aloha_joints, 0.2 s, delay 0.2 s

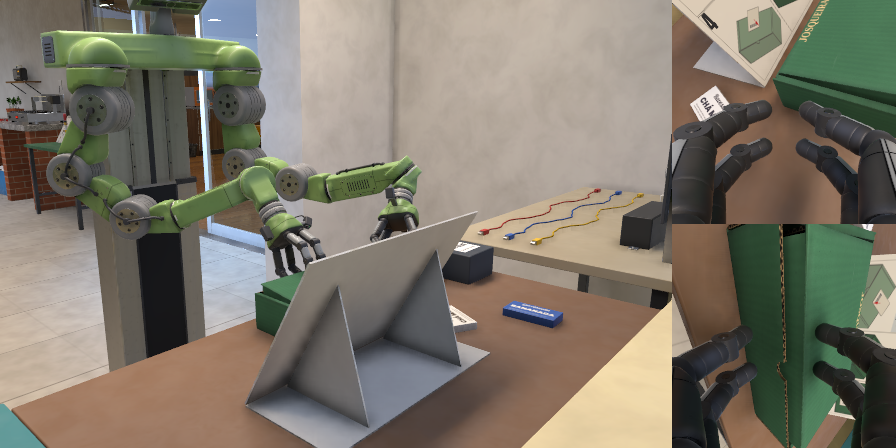R joints -39 -28 68 73 0 -93 67, 528 16 81, 69 -3 -72, 72 -3 69, 50, tips 18 -33 147, 18 34 146, -18 34 147, -18 -33 147. L joints 18 4 61 40 83 -107 39, 646 181 110, 42 -66 -62, -90 -38 -20, 21, tips 18 19 146, 18 -18 145, -18 -18 145, -18 19 145. Torso joints 630. Base. Camera 1400 -823 484, -66 71 -23, 73 68 -1
[0.314, 0.067, 1.058, 0.692, 1.452, -1.862, 0.676, 0.17, 0.018, 0.019, 0.146, 0.018, -0.018, 0.145, -0.018, -0.018, 0.145, -0.018, 0.019, 0.145, -0.679, -0.494, 1.188, 1.266, 0.003, -1.631, 1.167, 0.40, 0.018, -0.033, 0.147, 0.018, 0.034, 0.146, -0.018, 0.034, 0.147, -0.018, -0.033, 0.147, 0.630, 0.000, 0.000, 0.000]

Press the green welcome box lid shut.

[0.398, -0.166, 1.097, 1.018, 1.253, -1.712, 0.330, 0.23, 0.018, 0.023, 0.146, 0.018, -0.023, 0.146, -0.018, -0.023, 0.146, -0.018, 0.023, 0.146, -0.700, -0.516, 1.116, 1.284, -0.109, -1.501, 1.176, 0.38, 0.018, -0.033, 0.147, 0.018, 0.032, 0.146, -0.018, 0.030, 0.146, -0.018, -0.033, 0.147, 0.630, 0.000, 0.000, 0.000]
